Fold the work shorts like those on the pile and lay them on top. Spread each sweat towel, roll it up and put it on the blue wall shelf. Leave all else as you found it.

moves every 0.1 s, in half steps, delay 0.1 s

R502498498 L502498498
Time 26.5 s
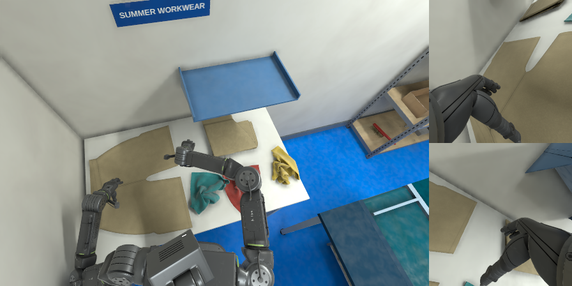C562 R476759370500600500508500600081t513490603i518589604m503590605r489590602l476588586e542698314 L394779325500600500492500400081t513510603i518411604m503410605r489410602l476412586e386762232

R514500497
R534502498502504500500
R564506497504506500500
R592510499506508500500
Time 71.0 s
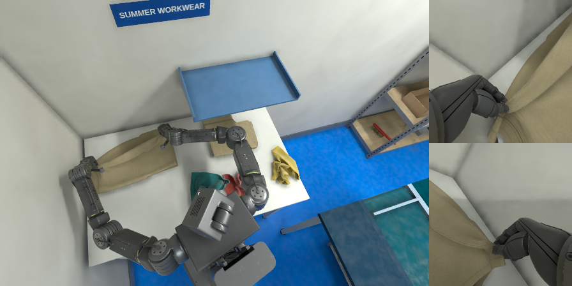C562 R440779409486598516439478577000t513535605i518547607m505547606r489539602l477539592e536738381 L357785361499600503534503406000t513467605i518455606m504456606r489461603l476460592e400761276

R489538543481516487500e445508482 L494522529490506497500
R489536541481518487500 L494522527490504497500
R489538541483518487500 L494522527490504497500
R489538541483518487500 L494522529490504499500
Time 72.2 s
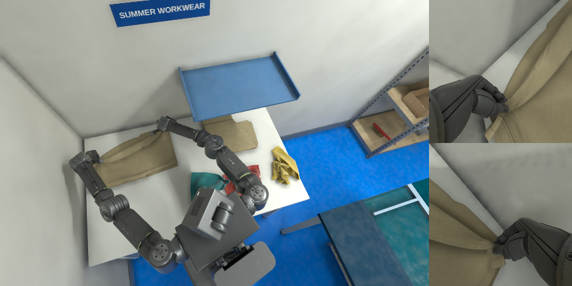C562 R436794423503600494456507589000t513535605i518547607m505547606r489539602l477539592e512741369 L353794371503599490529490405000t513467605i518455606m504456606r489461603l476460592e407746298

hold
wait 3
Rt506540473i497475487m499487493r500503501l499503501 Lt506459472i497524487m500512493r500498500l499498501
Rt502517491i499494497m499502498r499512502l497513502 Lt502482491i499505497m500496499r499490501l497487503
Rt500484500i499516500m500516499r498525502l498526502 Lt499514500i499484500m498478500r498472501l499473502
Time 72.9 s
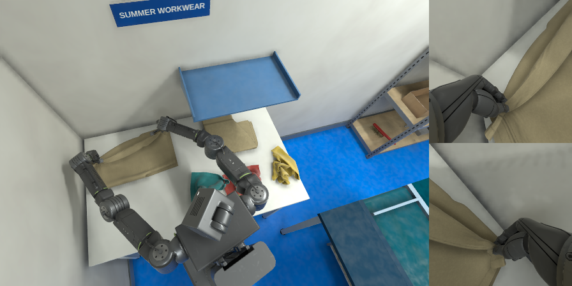C562 R436794423503600494456507589000t513536605i518547607m502548606r489543603l475544593e512741369 L353794371503599490529490405000t514466605i518453606m507454606r489458603l475456593e407746298

Rt500471500i499521499m501520499r499530500l501529499 Lt498527500i499475499m498478500r499471499l502471499
Rt499466500i500525498m501519500r501521498 Lt498533500i499474498m498483499r501479498l503480497
Rt499480499i500514498m500512499r502511498 Lt499519500i500486499m499489499r502490498l502491498
Rt500494499i500505499m500506500l501504499 Lt500506499l500494498
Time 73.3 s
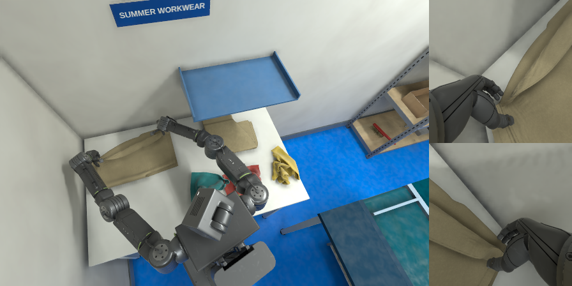C562 R436794423503600494456507590053t513506604i518572605m503570605r489571602l476572592e512741369 L353794371503599490529490405052t512494605i517427605m503431605r489429602l477429593e407746298

Rm500502500 Li500501500l500495498
Li500501500m500499500
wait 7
R506498496
hold
hold
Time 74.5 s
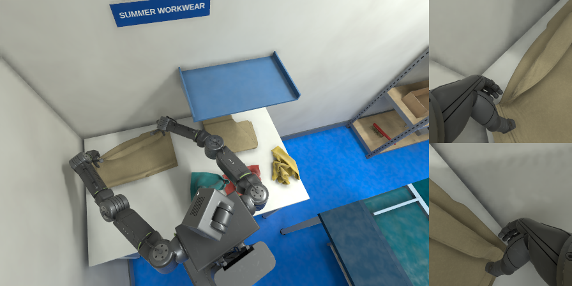C562 R436794423503600494456507589053t513506604i518572605m503572605r490572602l477574592e513741370 L353794371503599490529490405053t513494604i517428605m503428605r490428602l477427592e407746298

hold
hold
R505496490502496502500t500506500i500494500m500495500r500495500l500496500 L512496493502502502500t500494500i500506500m500505500r500505500l499502499
R507492481504492504500 L519492489506502502500
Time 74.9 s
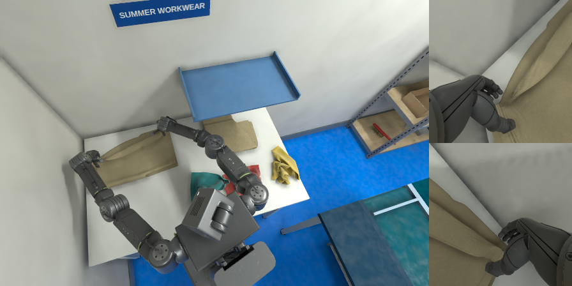C562 R436794423503600494456507589051t513507604i517571605m503571605r490571602l477573592e513741370 L353794371503600490528490405051t513493604i517429605m503429605r490429602l477427592e406747297

R508490467509488507500t500506500i500494500m500495500r500495500l500496500 L531490482510502503500i500505500m500505500r500505500l500502499
R509488457513484509500t500505500i500495500m500495500r500495500l500496500 L540490477514504503500t500496500i500505500m500505500r500505500l500504500
R510492447517480511500t500504500i500496500m500495500r500495500l500496500 L546492477518504505500t500496500i500505500m500505500r500505500l500505500
R510496445517476511500t499504500i500496500m500495500r500495500l500496500e558502526 L551494480520506505500t500496500i500505500m500505500r500505500l500505500
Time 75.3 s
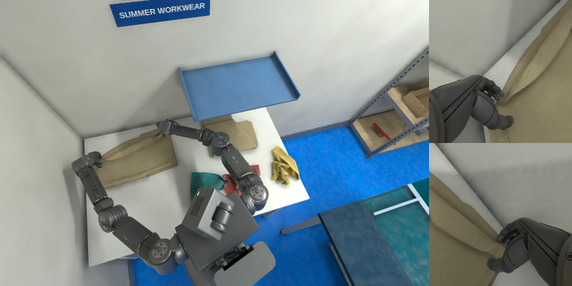C562 R437792417499600501448498586037t513514604i517563605m503564605r490565602l477567592e523742375 L358793369501600498527497404038t513486604i517436605m503436605r490436602l477433592e403759285

R508502445517476511500t499504500i500496500m500495500r500495500l500496500 L551500488520506505500t500496500i500505500m500505500r500505500l500505500
R506510449513478511500i500496500m500495500r500495500l500496500 L548508495518506505500t500496500i500505500m500505500r500505500l500505500
R505522456511482509500t500504500i500496500m500495500r500495500l500496500 L544520501516506503500t500496500i500505500m500505500r500505500l500505500
R503532462509484509500i500496500m500495500r500495500l500495500 L538526503512506503500t500496500i500505500m500505500r500505500l500505500
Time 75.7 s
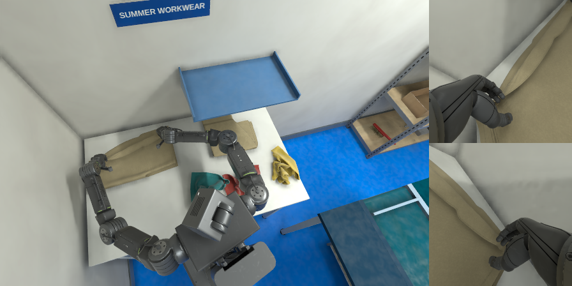C562 R437794409492599510438488578028t512518604i517558605m503558605r490558602l476562592e531743378 L366794368498600508524509403027t513482604i517443605m503442605r490442602l477439592e404768276

R502532470507486508500t500504500i500496500m500495500r500495500l500495500 L530528502510504501500t500496500i500505500m500505500r500505500l500505500
R503526480506490506500t500504500i500496500m500495500r500495500l500495500 L522522502t500496500i500505500m500505500r500505500l500505500
R502516496t500504500i500496500m500495500r500495500l501494500 L513514507504502500500t500496500i500505500m500505500r500505500l500505500
R499508508t500504500i500496500m500495500r500495500l501494500 L505506514t500496500i500505500m500505500r500505500l500505500
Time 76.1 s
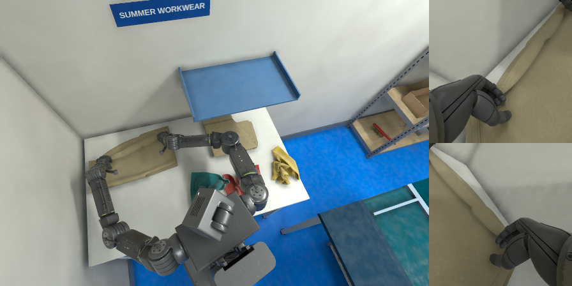C562 R437798405488598513434482573018t513523604i517553605m503552605r490552602l477555592e533747378 L370798369497599513522513403016t513477604i517449605m503448605r490448602l477445592e405772274

R494502523t500504500i500496500m500495500r500495500l500494500 L500502524t500496500i500505500m500505500r500505500l500505500
R490500531t500504500i500496500m500495500r500495500l500494500 L496498532t499496500i500505500m500505500r500505500l500505500
R489498537t500504500i500496500m500495500r500495500l500494500 L497498538t499495500i500505500m500506500r500505500l500505500
R489498539t500505500i500496500m500495500r500495500l500494500 L497498538t500495500i500506500m500506500r500505500l501505500
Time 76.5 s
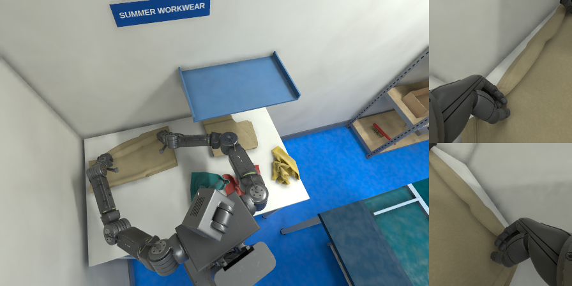C562 R435799410488598513434483573008t513527604i517549605m503546606r490546602l477548592e531747378 L369799374498599513521513403005t512472605i517455606m503455606r490454602l476452592e406770279

R487498539t500505500i500496500m500494500r500495500l500494500 L499498540t500495500i500506499m500506500r500505500l501506500
R485498539t500505500i500496500m500494500r500495500l500494499 L499496540502500502500t500495500i500506499m500506500r500505500l500505500
R485498539502498502500t500505500i500495500r500495500 L501498540504498502500t500495500r500505500l500505500
R485498539504498504500t500505500i500495500 L503498540506496504500t500494500r500503500
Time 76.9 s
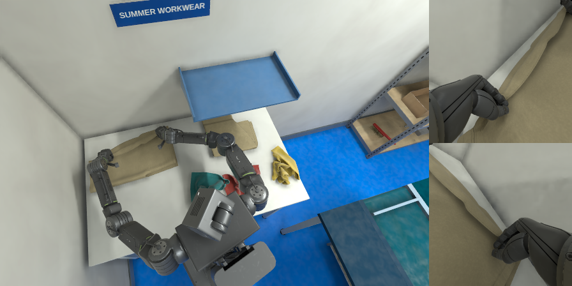C562 R433799417488598513434482573000t513532605i517544606m503539606r490540603l476540591e526747376 L368799381497599514522514403000t512468605i518460605m503461606r489460602l476458592e408767287

R485498537504496504500t500505500i500495499 L503496538508494503500t500493499m500501499
R484498535504498506500t500506499i500495498m500499499 L507496538512494503500t500492499
R480496534506496506500t500508499 L509496537514494503500t501487496i499504499m501503498
R478498532506496506500t501512496i499493498m500496498 L511498537514494505500t504470485i498514493m501508495
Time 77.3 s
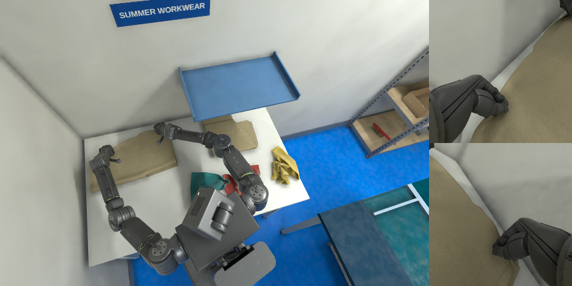C562 R429799423485598515433479571000t513534606i518542605m503539606r490538602l476540591e522747374 L369799387495598519524520405000t512465606i518458606m503461606r489462602l477460592e410766291

R477496520509494507500t503529485i498484493m501491495 L515498537514494505500t507458471i497524487m502513492
R476498506509492509500t507541471i497475486m502487492 L519498535514494505500t508458467i497526484m501514491
R475498494511492511500t508542467i496473483m502487491 L522496532514496505500t508461469
R471498488511490511500t509539469i496474484 L526496530512498503500
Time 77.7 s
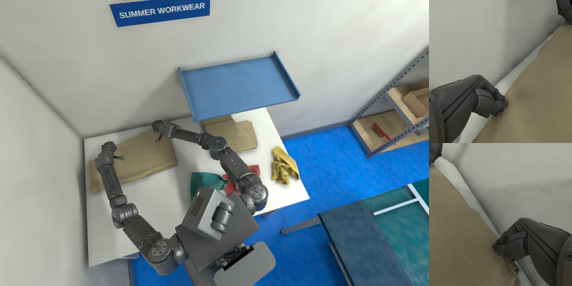C562 R425799426480596519431473567000t512542603i518539605m503538605r490538602l476540591e517748371 L371799394492596527527528408000t512456602i518460605m503462605r489462602l477460592e413767294

R469498484509490511500t508536471i496476485 L530496528512498503500t508465472i496524485
R467498482509490509500m502487492 L532498526510500503500t508468474i497523486
R465498481509490509500 L534498524510500503500
R464498479507492508500t508533473 L536498521510500503500
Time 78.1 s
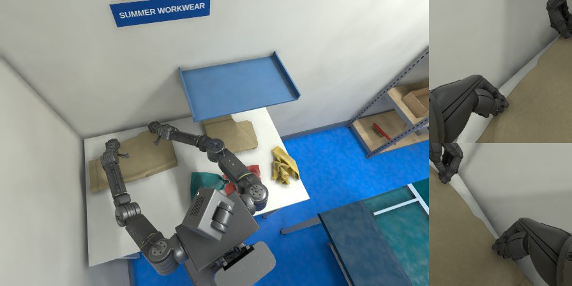C562 R418799423474594522429466561000t512545601i518539604m503538605r490538602l476540591e514750368 L375798399490594533527534410000t511451600i518461604m503462605r489462602l477460592e416768295

R464498477507492508500 L537498519510500503500
R466496478507492508500 L537498517510500503500t508471476
R472498480507494508500 L533498514
R481498483504496506500t508532474 L529498510506500502500
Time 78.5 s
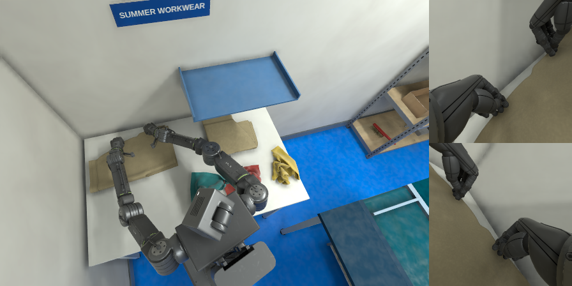C562 R412798420469592524428461557000t512546601i518538604m503538605r490538602l476540591e509751364 L381798402489592538526539412000t511451599i518461604m503463605r489462602l477460592e418771296

R491498489
R497498492
Lt508474478m501507495
hold
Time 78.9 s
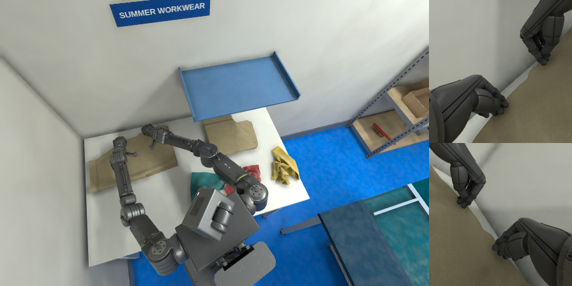C562 R410798420468591525428459556000t511547600i518538604m503538605r490538602l476540591e507751363 L383798403488591539526541412000t511448598i518462604m504467602r489462602l477460592e419772296

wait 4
R506496496
hold
Rt508530475
hold
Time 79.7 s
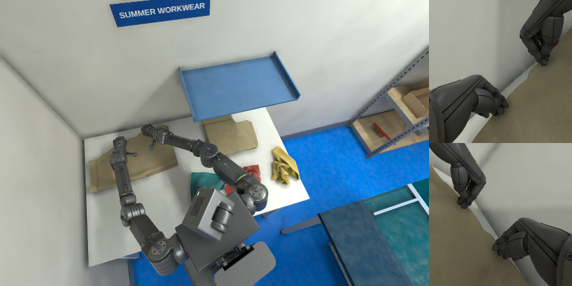C562 R410798419468591525428459556000t511547600i518538604m503538605r490538602l476540591e507751363 L383798403489591539526541412000t511448598i518462604m504467602r489462602l477460592e419772296

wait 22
Li497521487
hold
hold
hold
hold
hold
hold
hold
Ri496479487
hold
hold
hold
hold
hold
hold
hold
hold
hold
hold
hold
hold
hold
hold
R504498496
Re500508494
Re499520490
Re499526488
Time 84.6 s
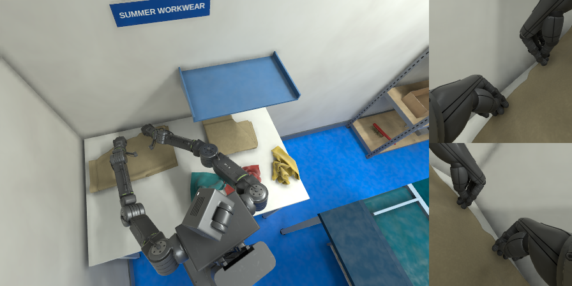C562 R410798419468591525428459556000t511548600i518537604m503538605r490538602l476540591e507752362 L383798403489591539526541412000t511448598i518462604m504467602r489462602l477460592e419772296

Re497526484
R506498496e495528482
Re493526480
Re490524479
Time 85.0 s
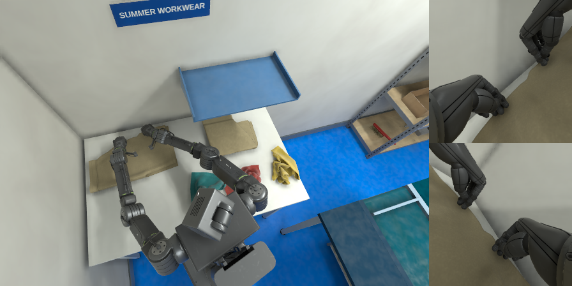C562 R410798419468591525428459556000t511548600i518537604m503538605r490538602l476540591e507757360 L383798403489591539526541412000t511448598i518462604m504467602r489462602l477460592e419772296

hold
R504498498
hold
hold
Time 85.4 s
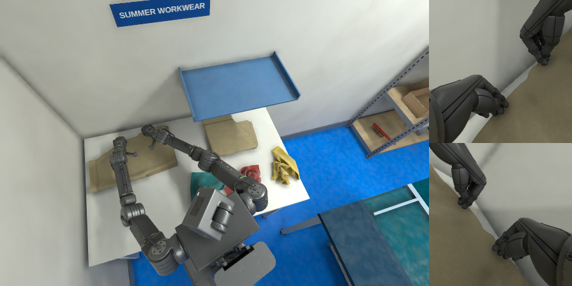C562 R410798419468591525428459556000t511548600i518537604m503538605r490538602l476540591e506759359 L383798403489591539526541412000t511448598i518462604m504467602r489462602l477460592e419772296

hold
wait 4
R506492498 L504492498
R506480498e496484494 L504480498e496476504
R504464498e494466494 L502464498e496458504
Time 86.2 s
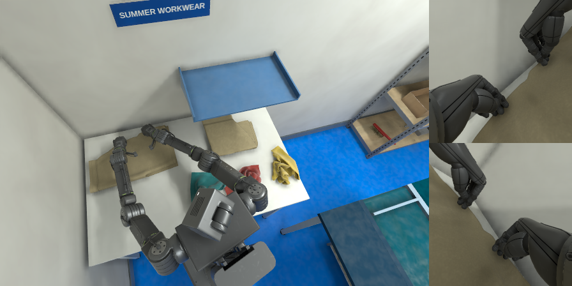C562 R410798419468591525428459556000t511548600i518537603m503538605r490538602l476540591e507759359 L383798403489591539526541412000t511448598i518462604m504467602r489462602l477460592e419772295

R504448496e494450496 L502446498e498444504
R504434496e498444500 L502434498e498440504
R504432496e500444502 L504432498e498440506
R506440498t501489505i500505501m500504500r500504500l500502501e498444500 L504440498t502510505i500499500m499492503r500496500l500496500e500442506
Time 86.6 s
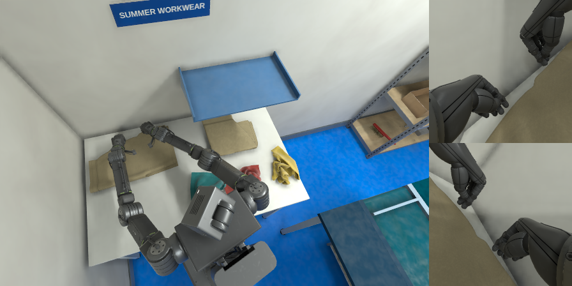C562 R410789419468591525428459556000t511548600i518537603m503538605r490538602l476540591e507751359 L383789403489591539526541412000t511448598i518462604m504467602r489462602l477460592e418763295

R506442498t501489506l500504500e498442498 L504442498t501511506e502442506
R504440498t501499502i500499498m500501499e496440498 L504440500t501509505i500500498m499493502e502438506
R504440496t501501500e496440498 L504440500t500505503i500503498l500499500e500438506
R504442496t499489503i501501500m500501500e496440498 L502442498t500508503i501502499m499493503e500440506
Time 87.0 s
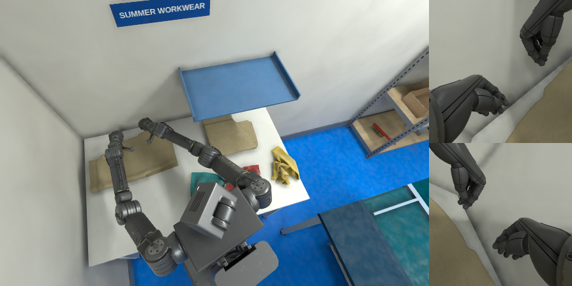C562 R410780419468591525428459556000t512547602i519541604m503541605r490542602l477543591e507742359 L383780403489591539526541412000t511451601i519459604m504465601r489458602l477456592e418754295

R504444496e496442498 L502444498t499513504i501499501m498492503e500442506
R504448498e496442498 L502448498e502444506
R506448498t498493502i501499500m500500499e496444498 L504448498e502444506
R506446498e496442496 L504446498t498507502i500502500m499495503e502442506
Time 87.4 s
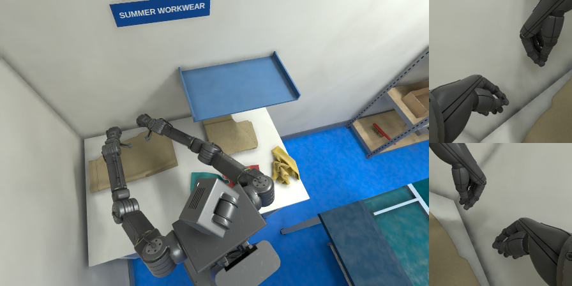C562 R410771419468591525428459556000t512545602i520542604m503542606r490542602l476544591e507733359 L383771403489591539526541412000t512453601i520458605m503463601r489458602l477456592e418745295

R506450498e494440494 L504450498e502440506
R504460496e492446495 L504462498e504450506
Ri500501501m501499500 L504478498t497507502i500501500
Lt497507502
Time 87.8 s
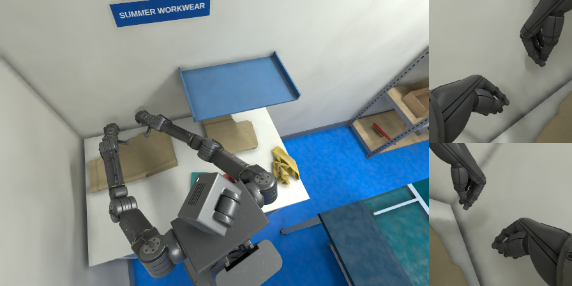C562 R410764419468591525428459556000t512545602i521540604m502542605r490542602l476544591e506725358 L383764403489591539526541412000t512453601i521459605m503464601r489458602l477456592e419737295

Lt497510503i500499500m499494503
Rt497493501i501501500
Lt496509503
Lt496506502i501501500m499494503
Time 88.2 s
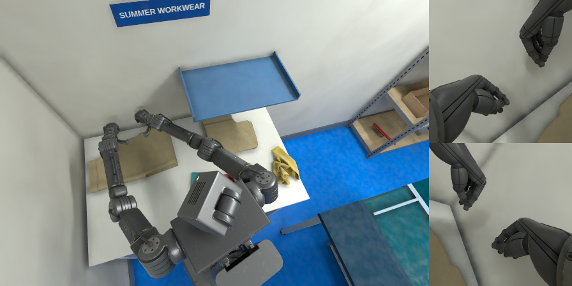C562 R410763419468591525428459556000t512544602i521541604m503541605r490542602l476544591e506724358 L383763403489591539526541412000t512454601i521458605m504464601r489458602l477456592e419737295

Rt496495501i501501500 Lt496506501
Ri501501501
Lt496508502i499500500
Lt496507502i499501500
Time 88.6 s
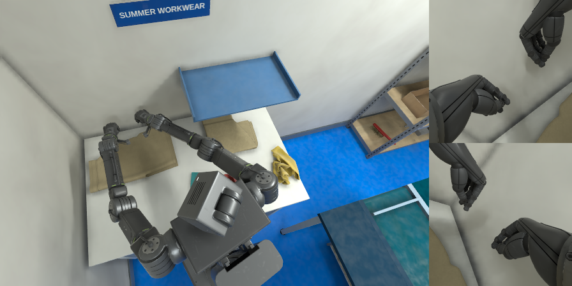C562 R410763419468591525428459556000t512544601i521540605m503541605r490542602l476544591e506724358 L383763403489591539526541412000t513454600i522459605m504464601r489458602l477456592e419737295

Lt496506502i500501500
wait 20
Ri501501501
Rt495495501
Rt495494501i501502500m500501500
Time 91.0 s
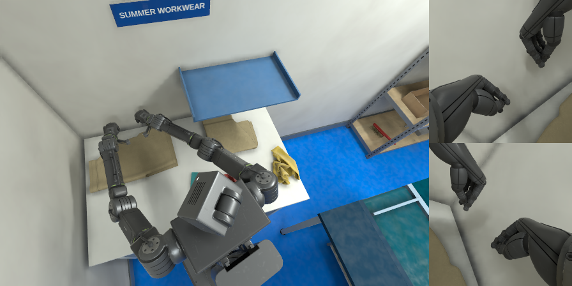C562 R410763419468591525428459556000t512543601i522541605m503541605r490542602l476544591e506724358 L383763403489591539526541412000t513454600i522459605m504464600r489458602l477456592e419737295

hold
Rt496496501i501501500m499501500
hold
Rt496496501
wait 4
R506498498
R510498499m500501500 L506498500 B501500501
R516498501 L514498503500502500500 B502501503
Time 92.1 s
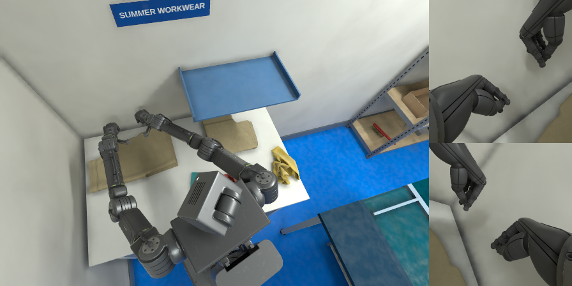C562 R410763419468591525428459556000t512542601i522539605m502540605r490542602l476544591e506724358 L383763403489591539526541412000t513454600i522459605m504464600r489458602l477456592e418737295

R526498502500502500500 L523498508 B503501506
R536498505500504500500 L531498512500504500500 B504502509
R545498509500506500500 L541498515500506500500 B506502512
R555498510500508500500 L551498518500508500500 B507502514
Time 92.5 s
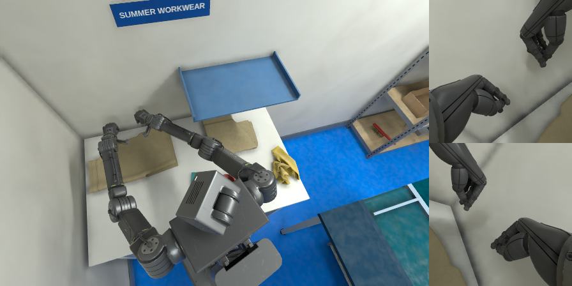C562 R409763419467591525427459555000t512542601i522539605m502540604r490542602l476544591e508729362 L382763403488591539527541413000t513454600i522459605m504464600r489458602l477456592e418737295

R563498513500508500500 L558498522500508500500 B508503516
R571498517500510500500 L566496525500508500500 B509504518
R577498516500510500500 L572496527500510500500 B510504520
R582498518500510500500 L576498529500512500500 B511503521
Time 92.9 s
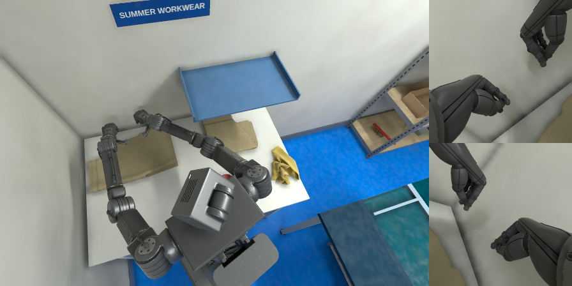C562 R408763418467591525427459555000t512542601i522539605m502541604r490542602l476544591e510736367 L381763403488591539527541413000t513454600i522459605m504464600r489458602l477456592e416738294

R588498520500510500500 L580498530500512500500 B511504522
R590500522500512500500 L585498532500512500500 B511504522
R590500522500512500500i500502501 L585498532500512500500 B512504523
R590498522500512500500 L585498532500512500500 B512504523
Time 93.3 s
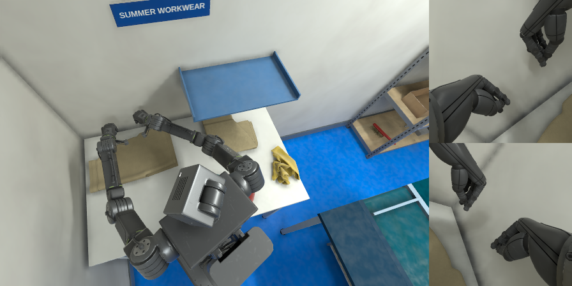C562 R408763418467591524427459555000t512542601i522539605m502541604r490542602l476544591e511742373 L381763402488591539527540413000t513454600i522459605m504464600r489458602l477456592e414740294

R588500522500512500500 L583498534500512500500 B511504522
R586498522500512500500m501500500 L580498530500512500500 B510504521
R584498518500510500500 L578496528500510500500 B510504520
R578498518500510500500 L572498525500510500500 B510504519
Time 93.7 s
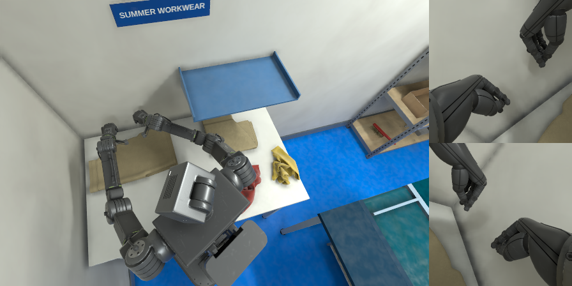C562 R408763418467591524427459555000t512542601i522541605m503541604r490542602l476544591e512745377 L381763402488591538527540413000t513454600i522459605m504464600r489458602l477456592e413741293

R569500515500508500500 L564498525500510500500 B509503517
R559498516500508500500e549502511 L556498522502508500500 B507502515
R553498512500506500500 L549498518502506500500 B506502512
R545496509500506500500 L543496515500506500500 B505502510
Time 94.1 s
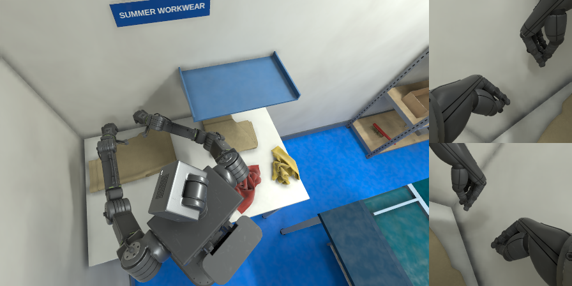C562 R408763419467591524427459555000t512542601i522541605m503541604r490542602l476544591e513747381 L381763402488591539527540413000t513454600i522459605m504464600r489458602l477456592e413742293

R534498506 L533496510 B504502507
R522498502 L521498507500504500500 B502501505
R512500501500502498500
hold
